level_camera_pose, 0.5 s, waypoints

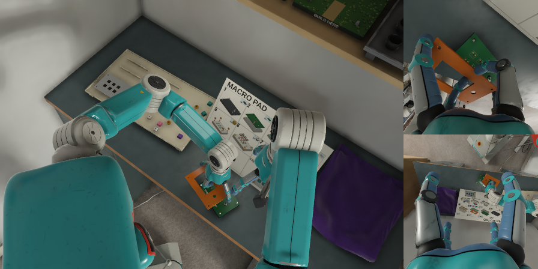R 164 686 268, 0 100 0, -26 0 97, 126, tips 0 -73 123, 72 0 123, 0 72 123, -72 0 123. L 93 1173 459, -4 100 -2, 82 4 57, 18, tips 0 16 111, 80 0 119, 0 -15 112, -79 0 120. Base. Camera 1245, 3 88 48, 100 -4 0
R541672317500600500474500597126t500500500i500500500m500500500r500500500 L523793365496600498582504557018t500500500i500500500m500500500r500500500 B500500500

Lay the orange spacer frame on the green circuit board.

L537796361496600498584505554004t500498499i499500501m500507495
